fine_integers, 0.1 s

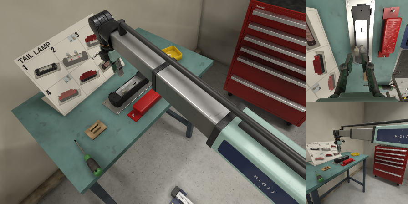R 879 -116 148, 0 -5 -100, -100 1 0, 23. Base. Camera 298 238 733, 46 -43 -78, -74 -67 -7
87918,-11631,14811,21887,-22017,478,2301,0,0,0

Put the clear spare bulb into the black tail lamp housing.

86523,-16025,12036,23214,-23534,-3247,1318,-11,-5,0
